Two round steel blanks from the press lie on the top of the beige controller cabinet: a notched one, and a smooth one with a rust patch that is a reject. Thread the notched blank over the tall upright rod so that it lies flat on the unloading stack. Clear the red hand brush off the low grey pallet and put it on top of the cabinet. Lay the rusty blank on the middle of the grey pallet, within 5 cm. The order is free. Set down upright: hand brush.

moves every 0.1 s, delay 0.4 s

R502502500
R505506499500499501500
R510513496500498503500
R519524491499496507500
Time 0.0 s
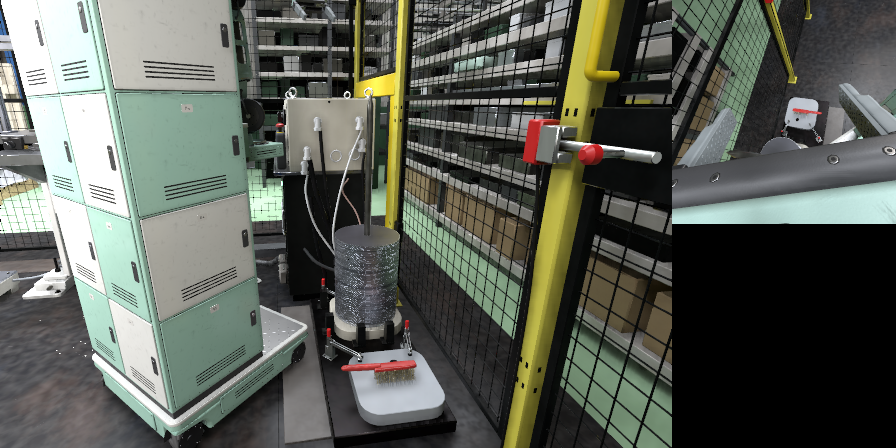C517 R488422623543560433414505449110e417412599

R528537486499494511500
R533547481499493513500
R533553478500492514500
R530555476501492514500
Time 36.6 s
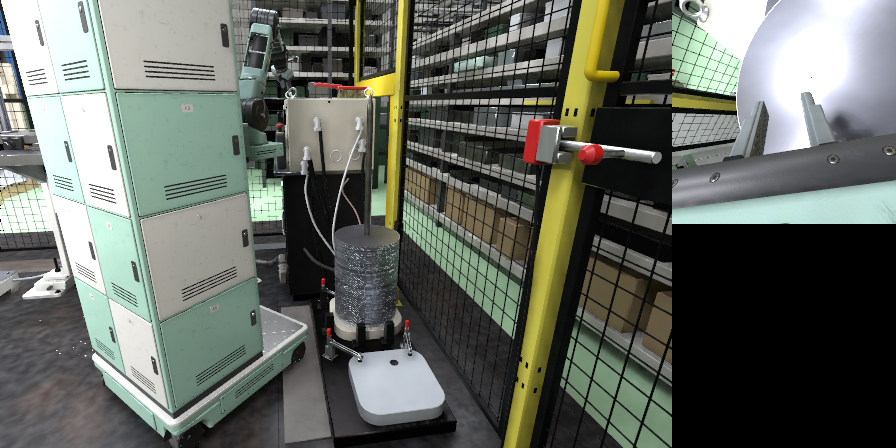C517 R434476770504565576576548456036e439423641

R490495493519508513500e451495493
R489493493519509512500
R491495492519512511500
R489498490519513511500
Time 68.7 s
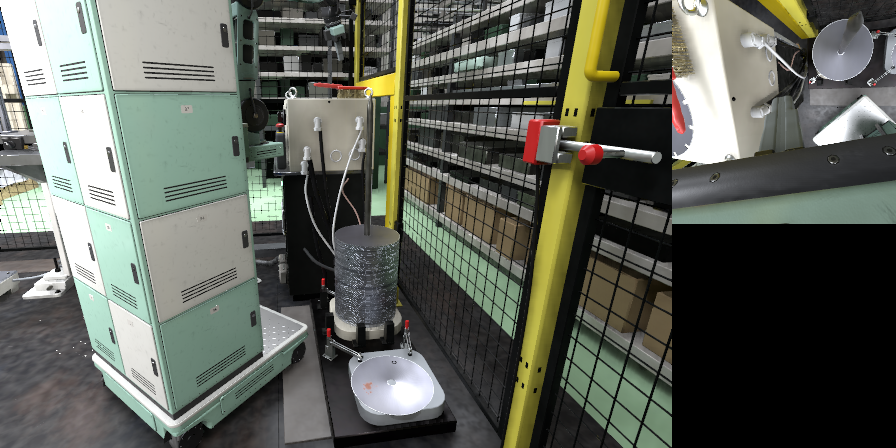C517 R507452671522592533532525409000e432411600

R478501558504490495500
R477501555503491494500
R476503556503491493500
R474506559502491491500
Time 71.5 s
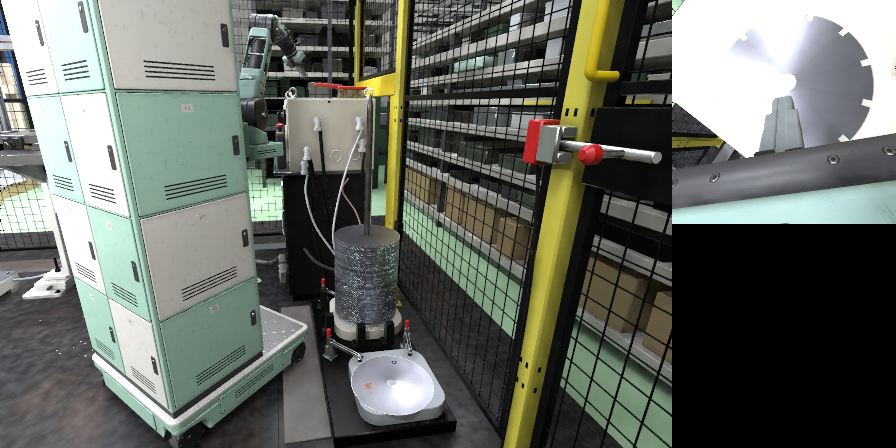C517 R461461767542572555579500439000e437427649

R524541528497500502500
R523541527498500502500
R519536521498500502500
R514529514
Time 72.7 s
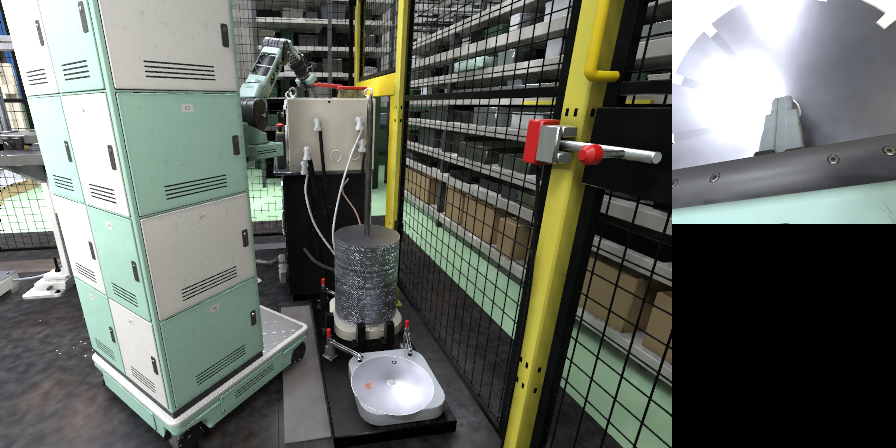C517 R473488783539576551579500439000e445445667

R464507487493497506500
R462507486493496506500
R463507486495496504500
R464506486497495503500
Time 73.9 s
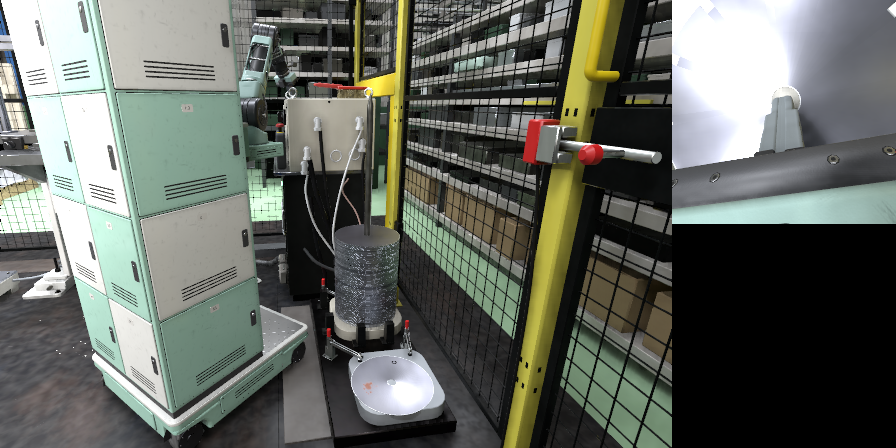C517 R444488771529584545584499446000e436434658

hold
R502497500
R502492500
R501486500502500502500
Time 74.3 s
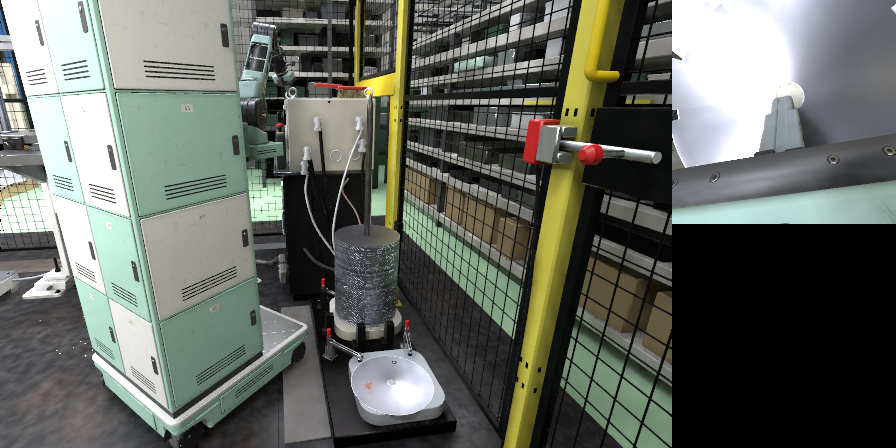C517 R442486770528585545585500448000e436434658

R499484500506500505500
R496486499511500510500
R494491498515500513536
R492495497518501516500
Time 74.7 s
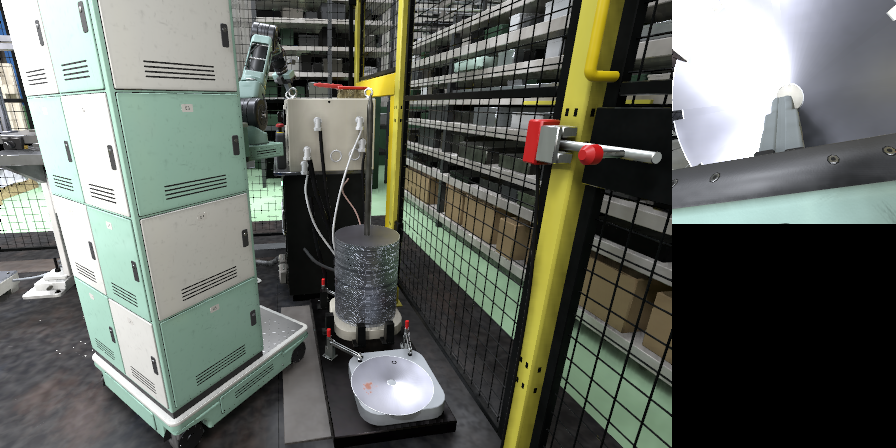C517 R442484770527585545585500448000e436434658

R491496496519502517500
R491496495520503517500
R490495495520503516500
R489495495520505516500
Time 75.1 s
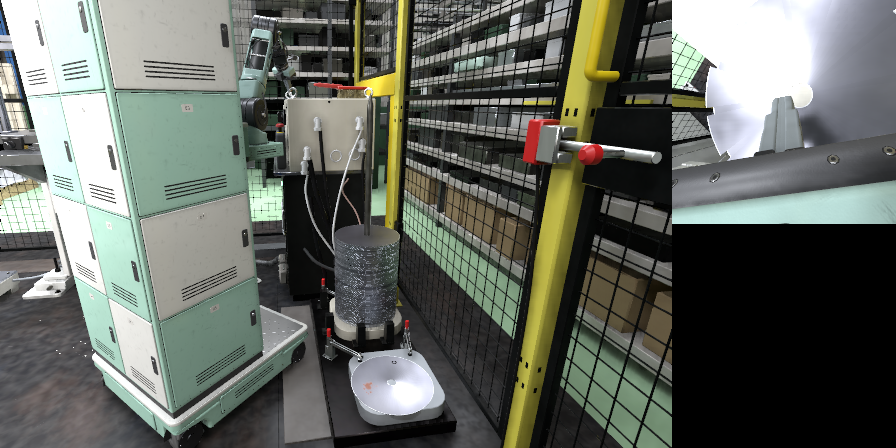C517 R439478770514578561583525450000e439427648

R490495495519506515500
R492496495519507514500
R492496496518507513500
R491496495518507512500e451495495
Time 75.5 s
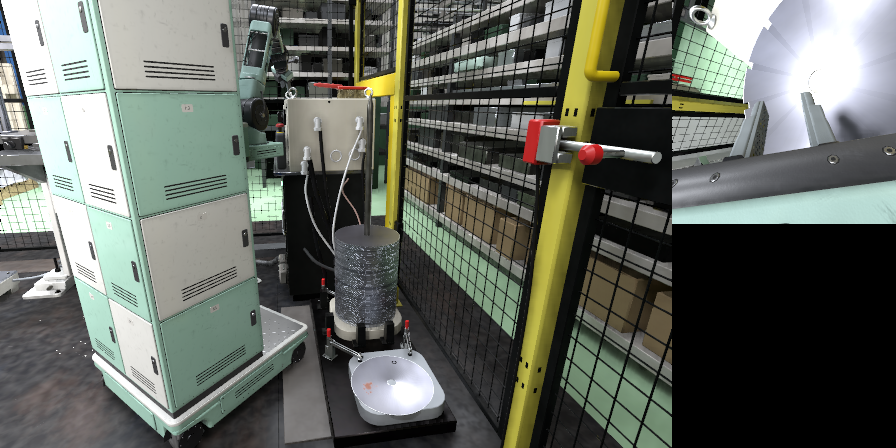C517 R434475768502560580571555457036e440421637

R491495495518509511500e453498496
R492496493518511511500e457500498
R491497492518513510500
R491499490518515510500
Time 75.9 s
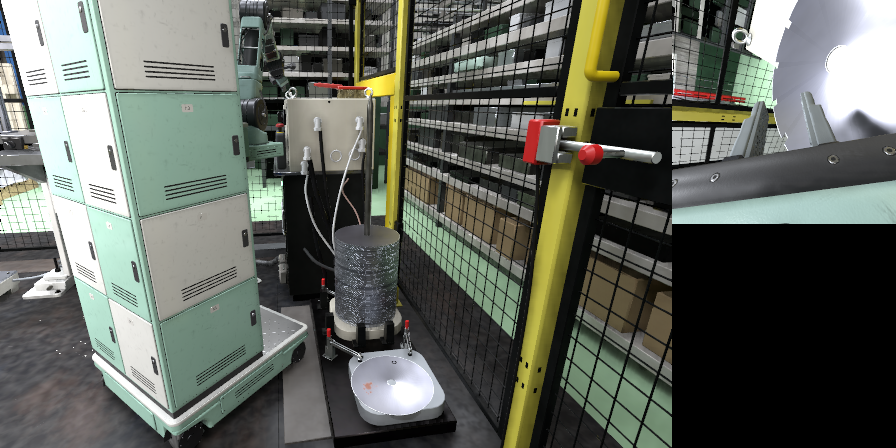C517 R429474766501539592555577467036e429418633

R490502489517517509500
R490504487515519508500
R490504485514520508500
R489505484513521508500
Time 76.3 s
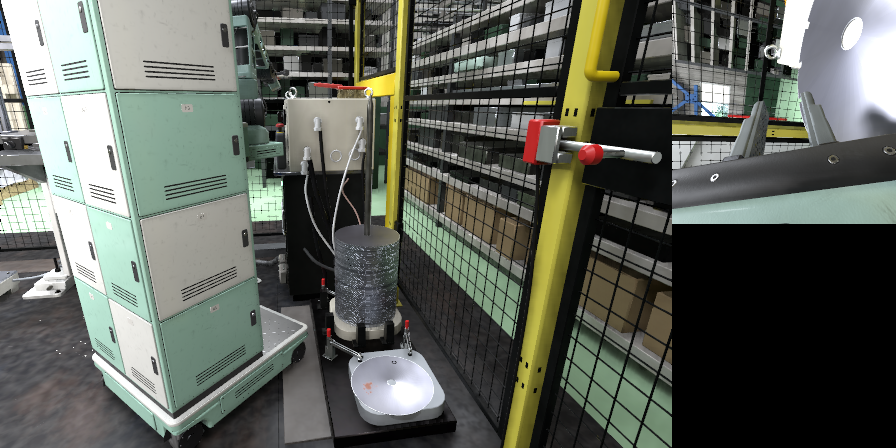C517 R423471762513516598538590481036e417418632

R489505484511522508500
R487506483509523509500
R486506482508523509500
R484508481507523510500
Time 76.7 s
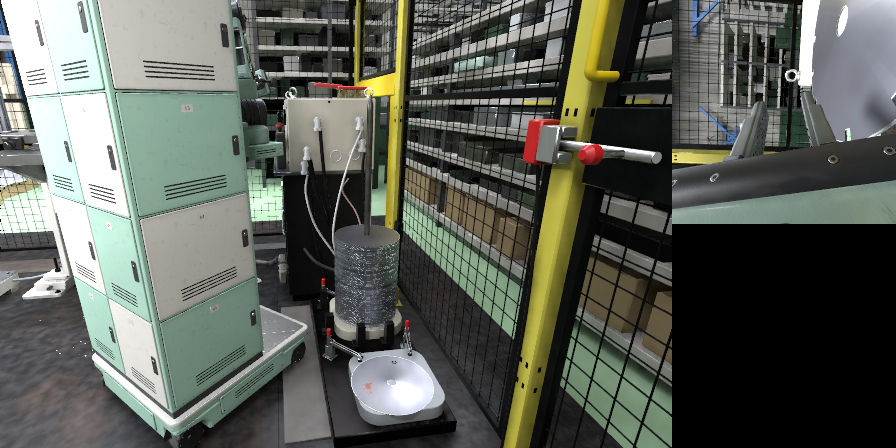C517 R419471757534501594525596490036e409420633

R484509481505522510500
R485509483503519509500
R489508487502514506500
R493506492501508504500
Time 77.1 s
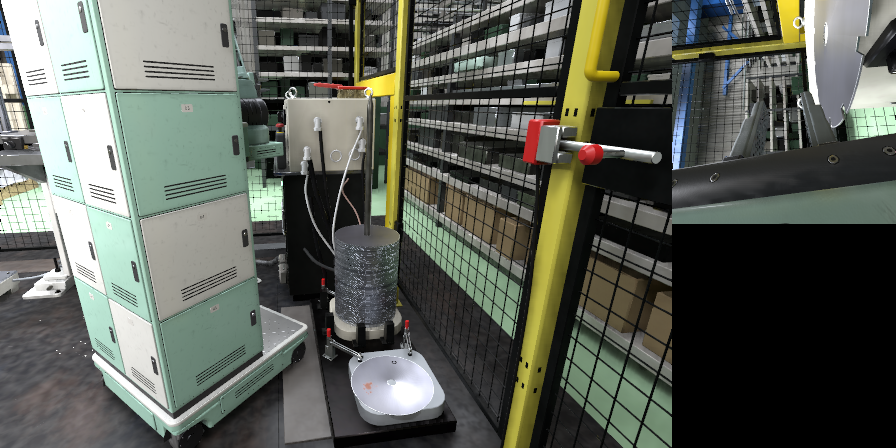C517 R413473748565495576510599498036e396425636

R498504497501504502500
hold
hold
hold
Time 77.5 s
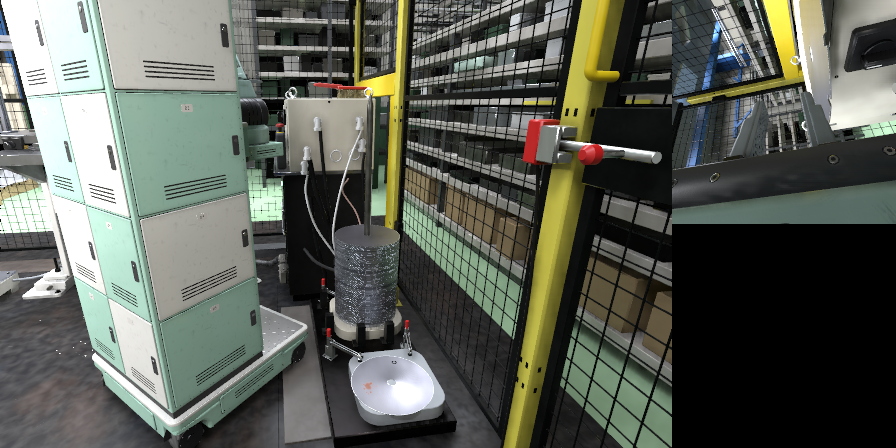C517 R408475743579500561500600500036e390429639

hold
hold
R502500501
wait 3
R503506501
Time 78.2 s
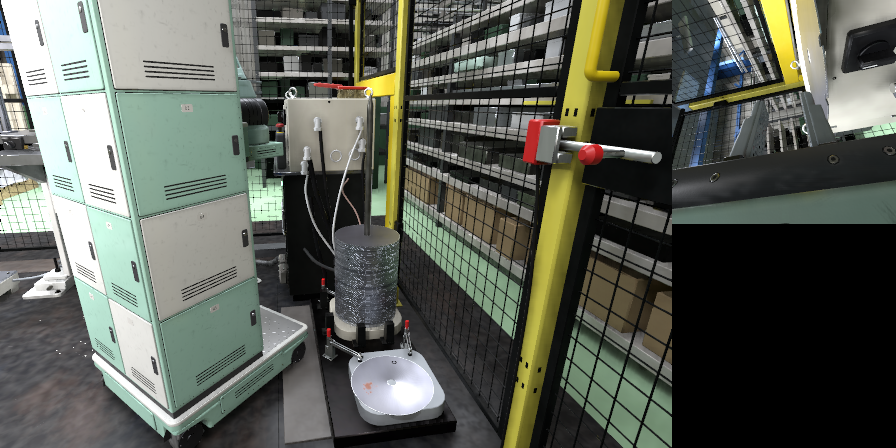C517 R407475742580500560500600500036e390429639

R505513502
R508523505
R511530507
R516530511
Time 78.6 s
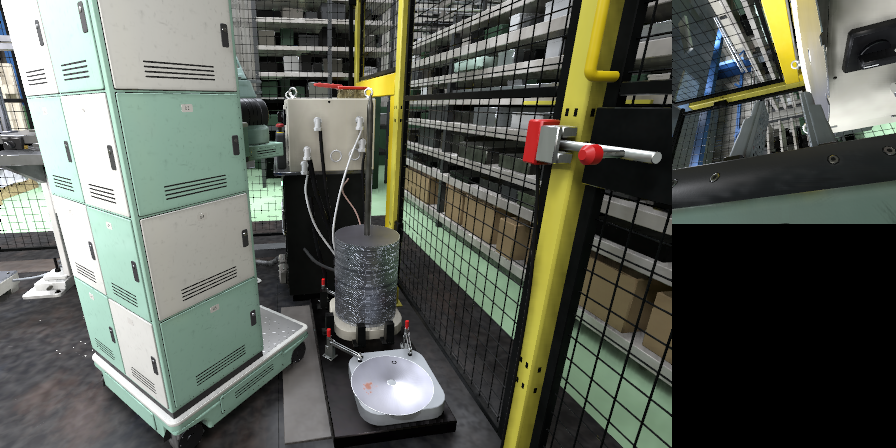C517 R408475743580500560500600500036e390429639

R520524514
R524514517
R526507518
R528504519
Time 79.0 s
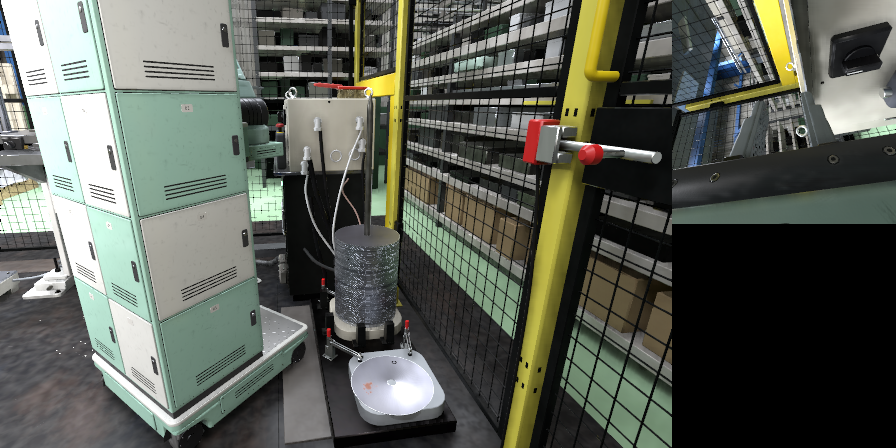C517 R410484745580500560500600500036e388432643

R528502519
R527501519
R525501517
R519502513
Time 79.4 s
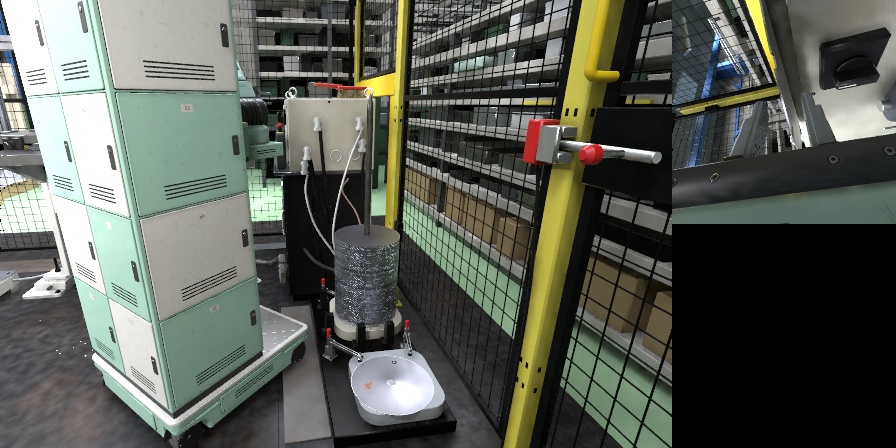C517 R420489752580500560500600500036e390437650

R513502508
R507502504
R504501502
hold
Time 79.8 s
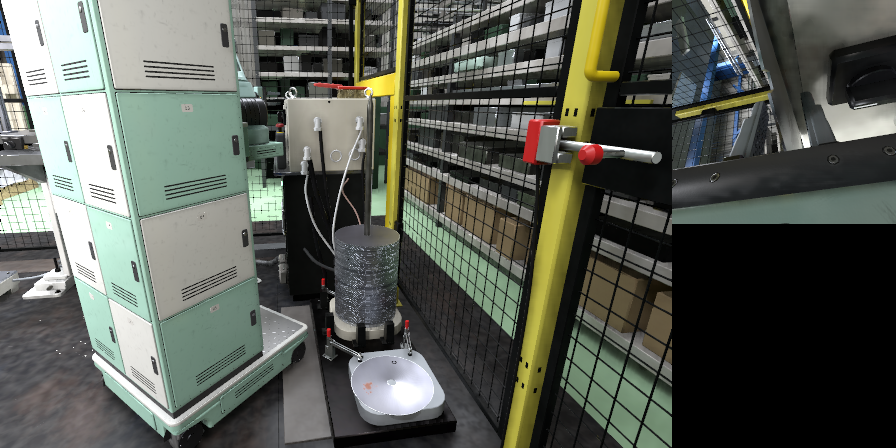C517 R428489759580500560500600500036e393438654

R502501500500500500464
hold
R502502500
hold
hold
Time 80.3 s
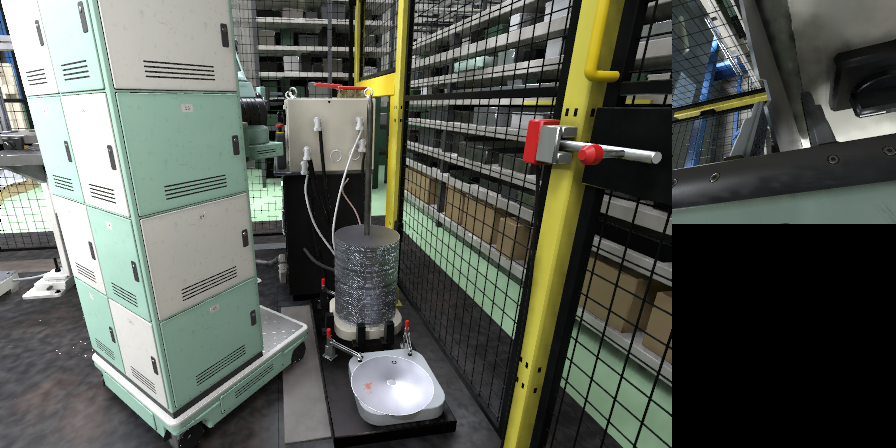C517 R431489760580500560500600500036e394439656

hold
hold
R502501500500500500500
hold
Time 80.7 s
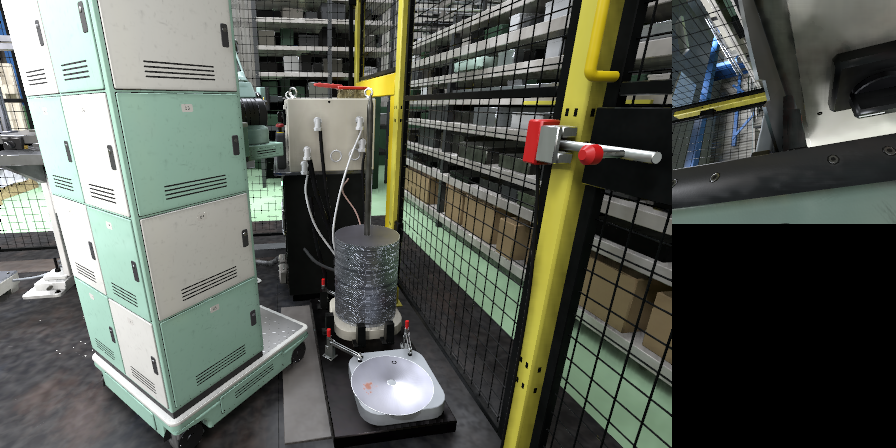C517 R431489760580500560500600500002e394439656

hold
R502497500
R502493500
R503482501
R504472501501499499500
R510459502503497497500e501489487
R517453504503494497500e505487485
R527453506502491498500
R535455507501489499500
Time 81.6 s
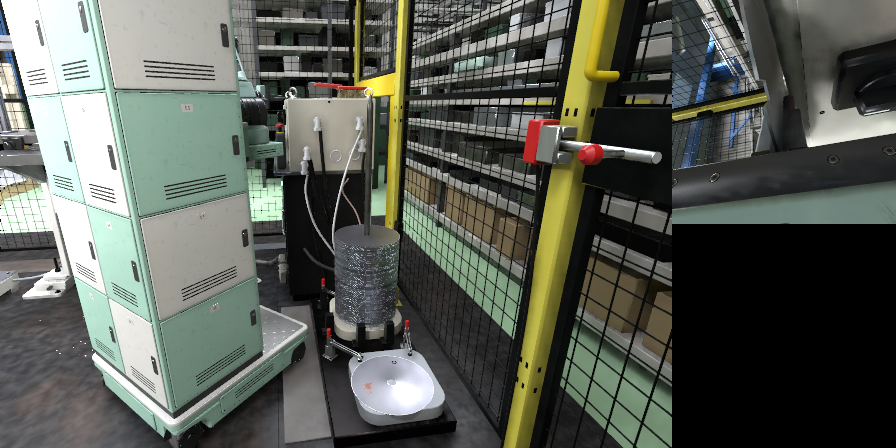C517 R431485760580504560497600497002e396435653

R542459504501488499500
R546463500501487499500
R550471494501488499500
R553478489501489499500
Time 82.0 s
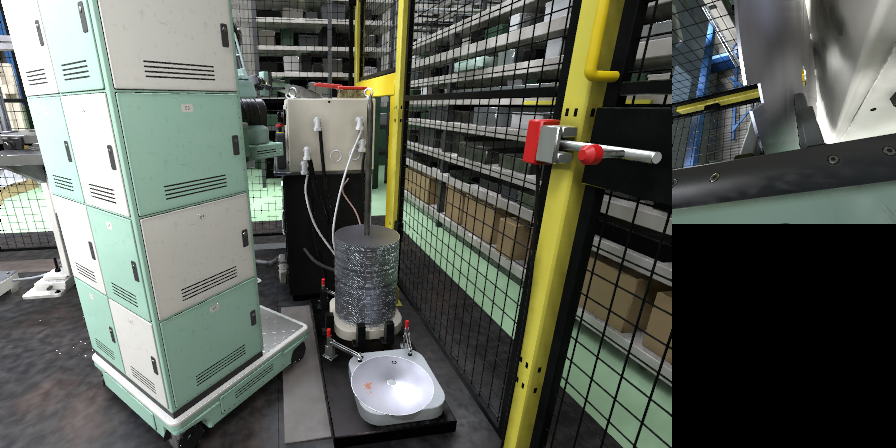C517 R437467762574501567499600499029e404427645

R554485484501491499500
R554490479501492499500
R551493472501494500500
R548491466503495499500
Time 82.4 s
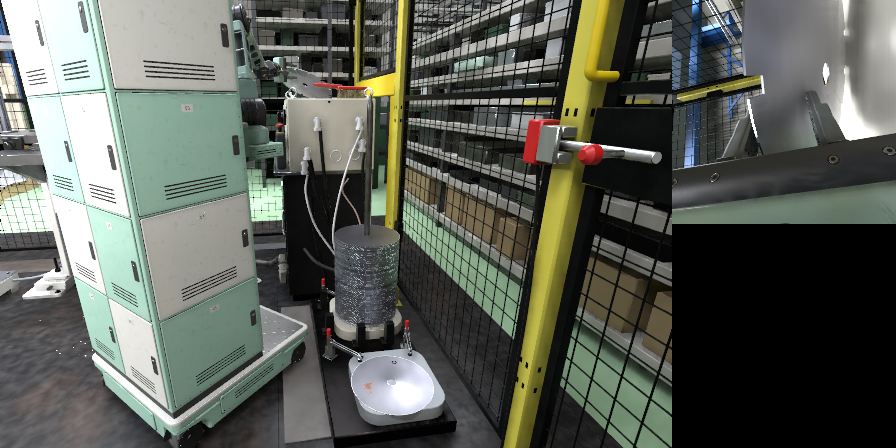C517 R452454762563501578499600499049e413421637

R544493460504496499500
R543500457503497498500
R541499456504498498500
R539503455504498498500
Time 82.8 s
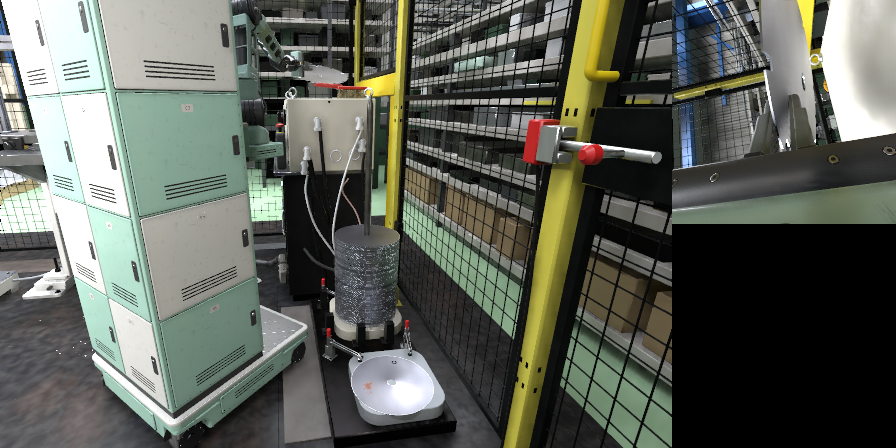C517 R473450754554503584499600497006e424416628

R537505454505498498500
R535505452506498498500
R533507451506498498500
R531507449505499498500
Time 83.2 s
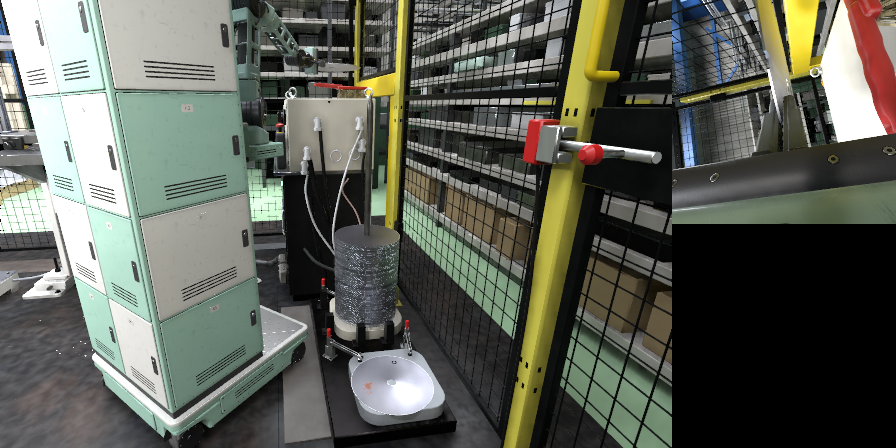C517 R491450734549505587498600495002e431412613

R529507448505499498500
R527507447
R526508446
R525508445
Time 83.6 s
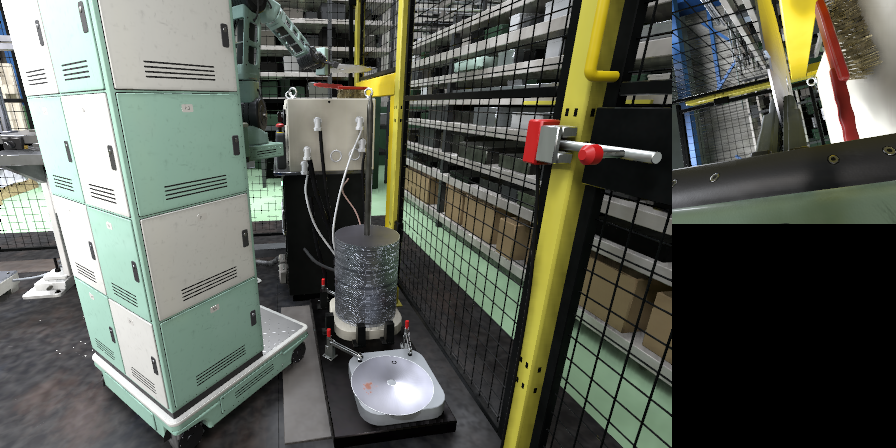C517 R503453714545505589498600496002e433411603

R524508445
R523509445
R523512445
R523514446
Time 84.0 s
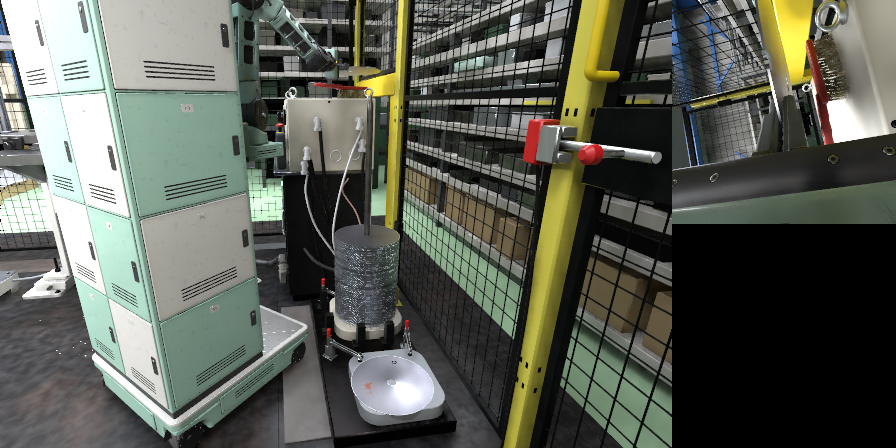C517 R512458691544505590498600495002e433411596

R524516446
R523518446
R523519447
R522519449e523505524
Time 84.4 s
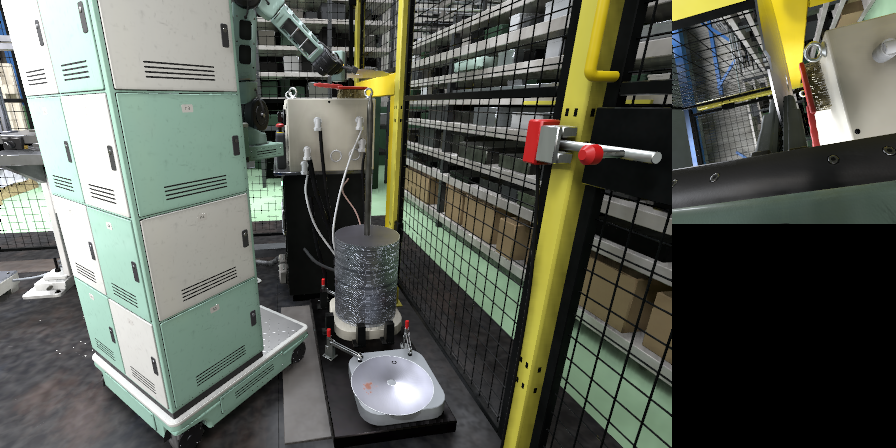C517 R519463669543505590498600495002e435411596

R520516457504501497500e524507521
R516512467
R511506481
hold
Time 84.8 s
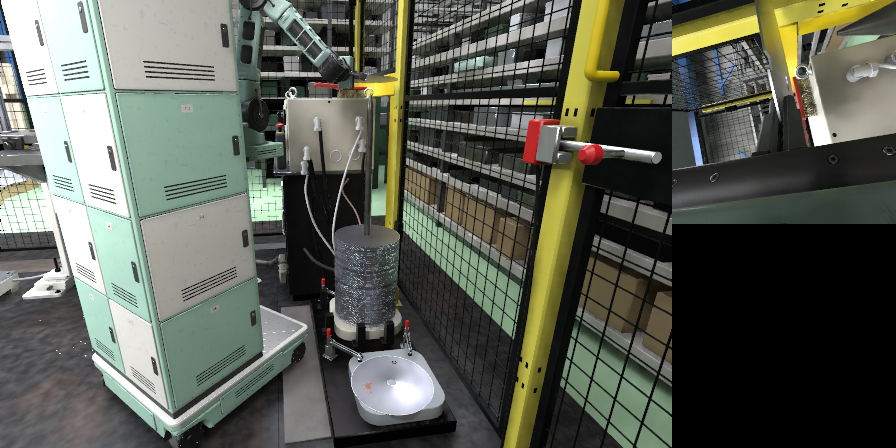C517 R526470647543505590498600496002e447414610

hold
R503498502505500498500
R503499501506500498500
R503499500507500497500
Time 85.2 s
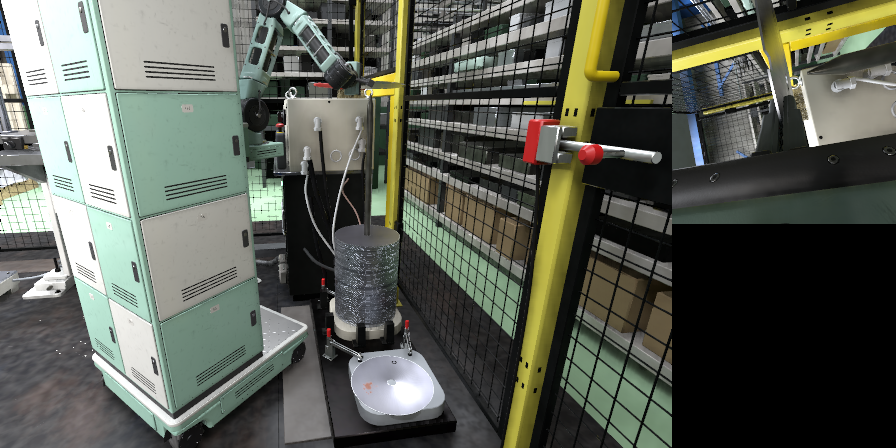C517 R530475635544505590498600495002e456418616

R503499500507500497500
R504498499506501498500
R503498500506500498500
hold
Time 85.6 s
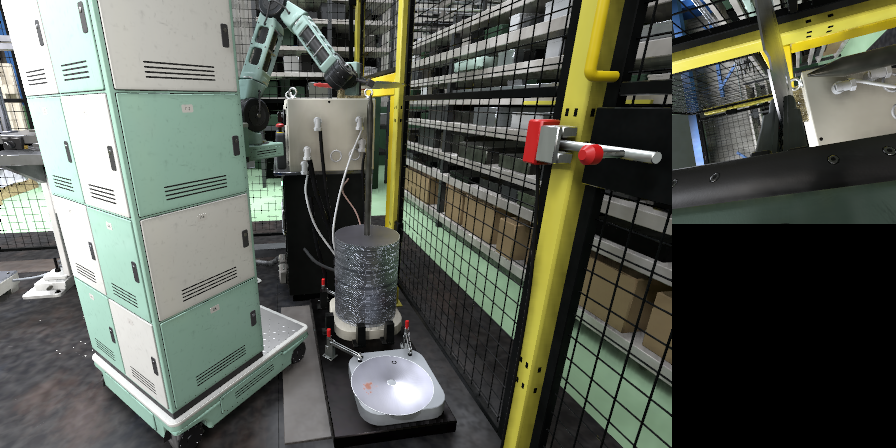C517 R530475635544504590499600497002e457418617

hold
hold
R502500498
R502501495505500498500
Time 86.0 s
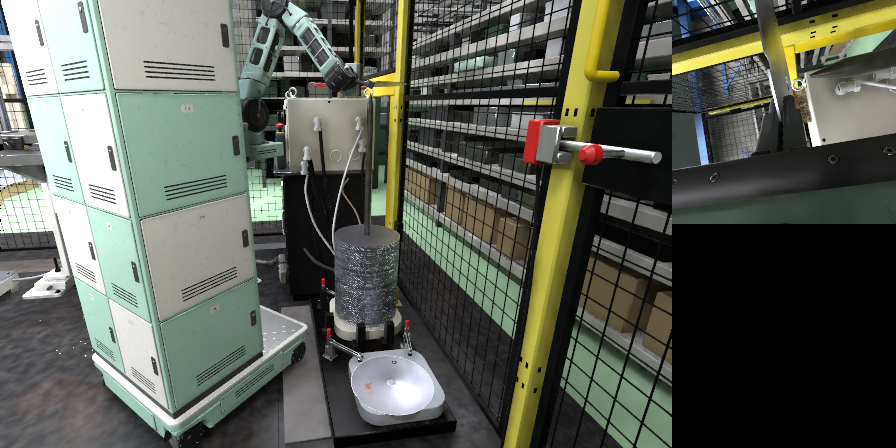C517 R530475635544501590499600499002e458418617

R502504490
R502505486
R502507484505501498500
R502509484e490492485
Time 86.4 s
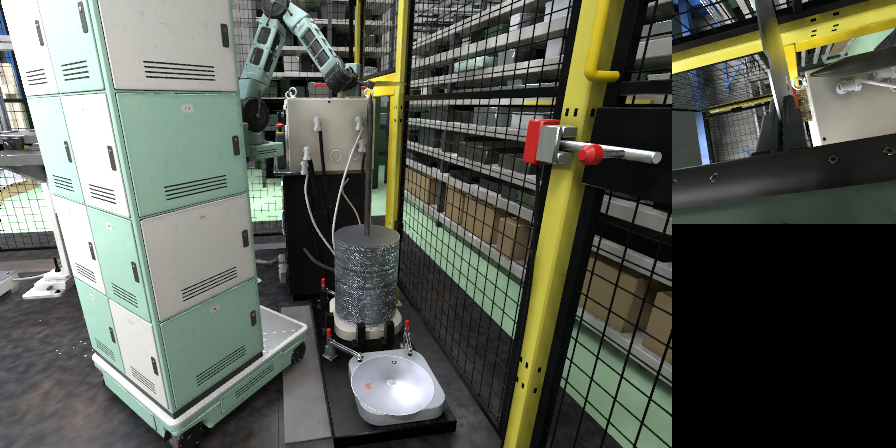C517 R530475635544501590500600499002e459419617

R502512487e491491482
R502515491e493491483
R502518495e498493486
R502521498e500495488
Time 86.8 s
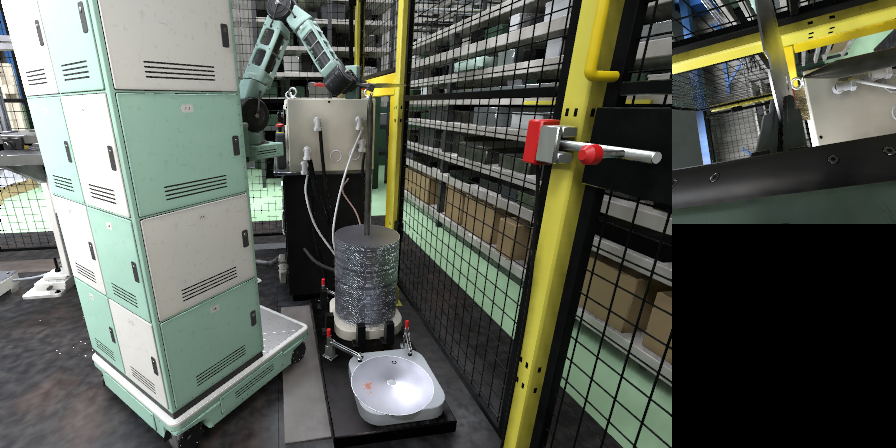C517 R530477630544500590500600500002e464421617

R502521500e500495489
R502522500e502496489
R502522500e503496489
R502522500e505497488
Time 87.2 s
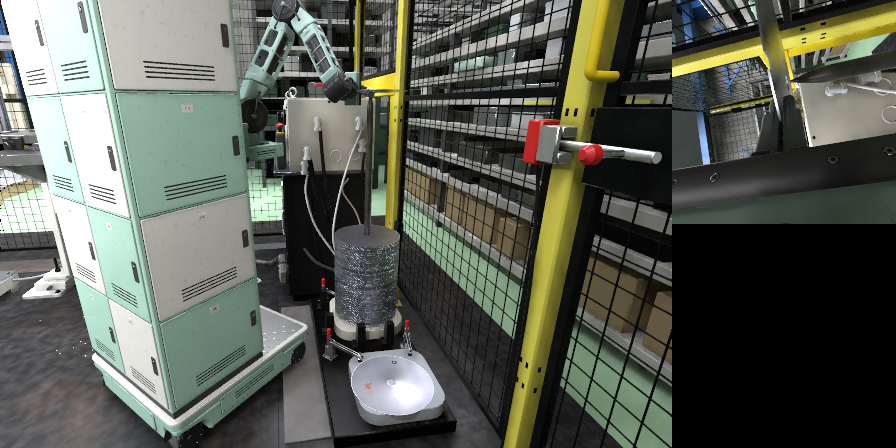C517 R530485626544500590500600500002e470423613

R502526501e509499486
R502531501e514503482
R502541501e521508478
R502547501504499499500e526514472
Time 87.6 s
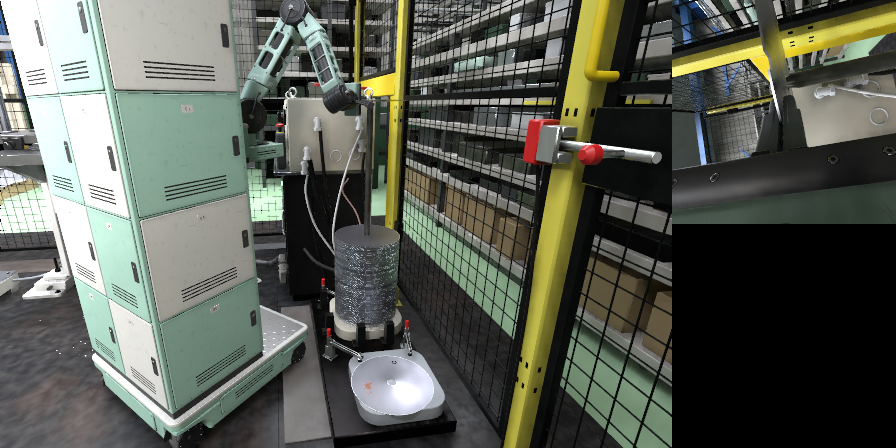C517 R530494625545500590500600499002e477427609

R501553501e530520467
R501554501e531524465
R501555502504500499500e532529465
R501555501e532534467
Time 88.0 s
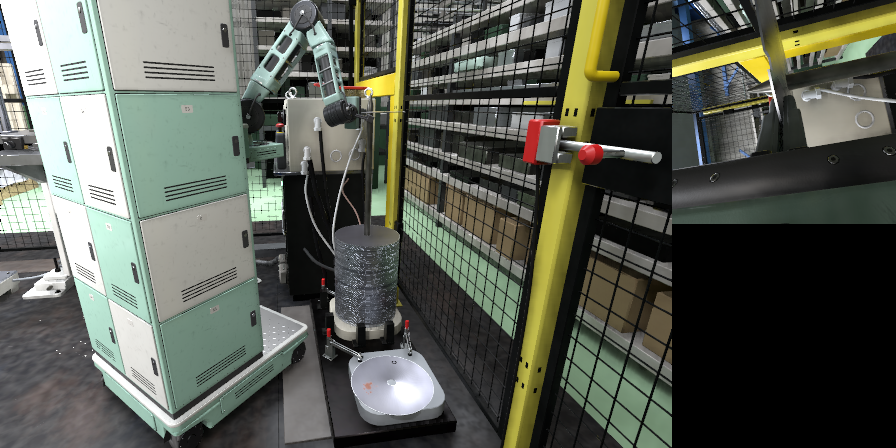C517 R530508625545500590500600500002e489435602

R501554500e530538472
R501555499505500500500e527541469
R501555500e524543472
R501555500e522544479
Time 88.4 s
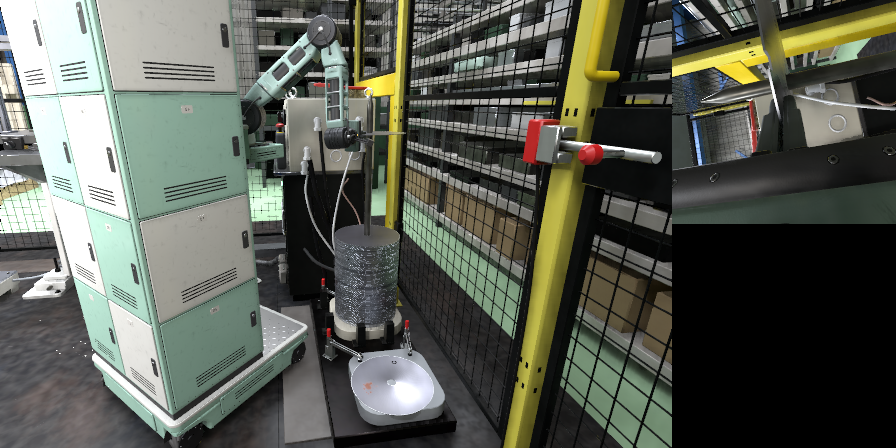C517 R530527626544502590500600498002e500446593

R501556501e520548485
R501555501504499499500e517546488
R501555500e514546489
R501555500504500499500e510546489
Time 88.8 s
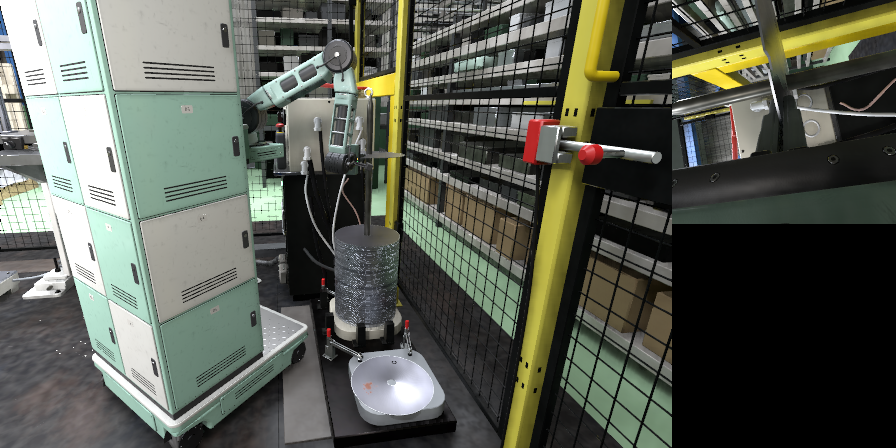C517 R530551626544503590499600497002e514471583

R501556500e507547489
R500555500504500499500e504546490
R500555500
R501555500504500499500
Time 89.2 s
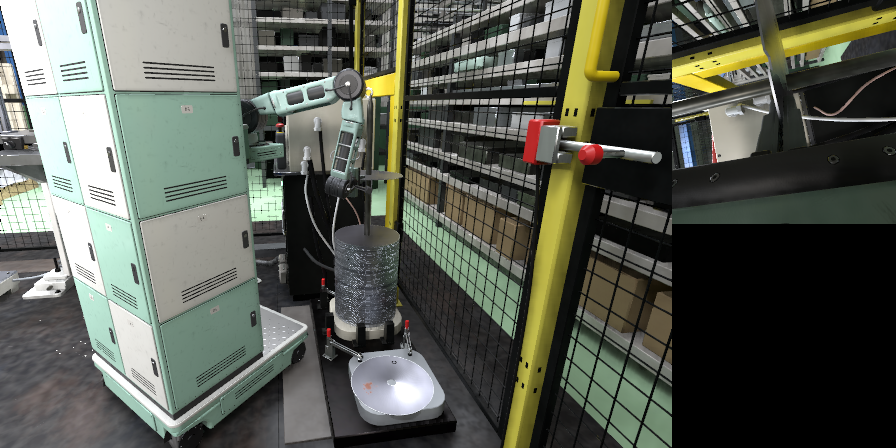C517 R530574626543504590498600496002e520493582

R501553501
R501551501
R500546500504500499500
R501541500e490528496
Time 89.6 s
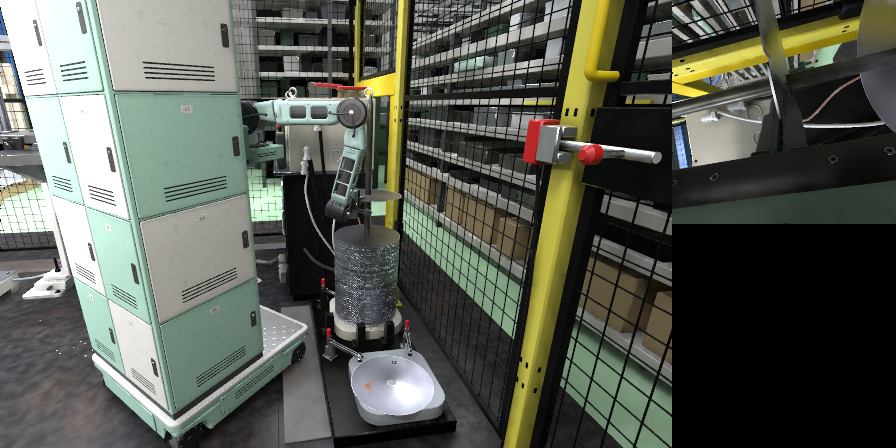C517 R530596625544505590498600496002e521515581

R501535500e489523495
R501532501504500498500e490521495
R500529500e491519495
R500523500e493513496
